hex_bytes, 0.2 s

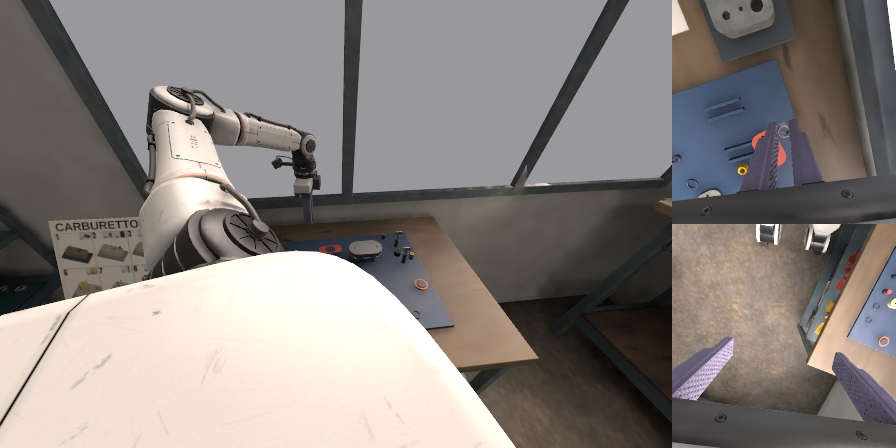R 347 163 46, 0 100 0, -34 0 94, 128. L -93 465 627, 0 100 1, 5 -1 100, 15. Base. Head 70 38. Camera 586, 0 61 79, 100 0 0

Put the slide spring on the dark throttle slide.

800800800800800800000A5C7D47C68017FB798E65800800800800800
